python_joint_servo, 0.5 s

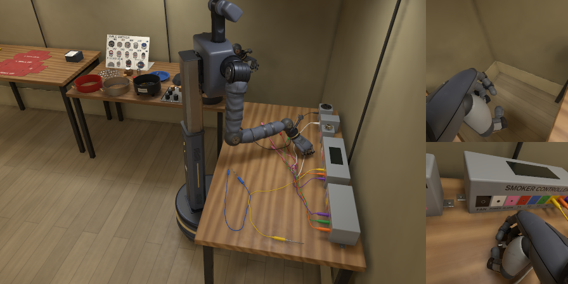R joints -12 13 4 107 -15 -65 77, 451 -369 847, 31 14 -94, 41 -91 0, 8, tips 17 29 107, 18 59 108, 7 45 63, -10 43 56, -22 42 51. L joints -11 35 17 128 35 -78 42, 441 350 1024, 14 -31 -94, -91 -42 0, 12, tips 17 -27 107, 17 -66 108, 6 -44 74, -10 -40 66, -21 -39 60. Torso joints 831. Base. Camera -518 -1590 2032, 25 76 -60, 95 -32 -1
right.servo_j([-0.204, 0.228, 0.076, 1.867, -0.255, -1.136, 1.345])
right.gripper.move(0.008)
right.move_thumb(0.017, 0.029, 0.107)
right.move_index(0.018, 0.059, 0.108)
right.move_middle(0.007, 0.045, 0.063)
right.move_ring(-0.010, 0.043, 0.056)
right.move_little(-0.022, 0.042, 0.051)
left.servo_j([-0.197, 0.614, 0.296, 2.242, 0.611, -1.367, 0.732])
left.gripper.move(0.012)
left.move_thumb(0.017, -0.027, 0.107)
left.move_index(0.017, -0.066, 0.108)
left.move_middle(0.006, -0.044, 0.074)
left.move_ring(-0.010, -0.040, 0.066)
left.move_little(-0.021, -0.039, 0.060)
torso.move(0.831)
base.move(0.000, 0.000, 0.000)

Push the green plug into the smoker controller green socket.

right.servo_j([-0.247, 0.234, 0.092, 2.044, -0.222, -1.259, 1.292])
right.gripper.move(0.013)
right.move_thumb(0.017, 0.027, 0.107)
right.move_index(0.017, 0.066, 0.107)
right.move_middle(0.007, 0.044, 0.073)
right.move_ring(-0.010, 0.041, 0.064)
right.move_little(-0.022, 0.039, 0.056)
left.move_middle(0.007, -0.044, 0.074)
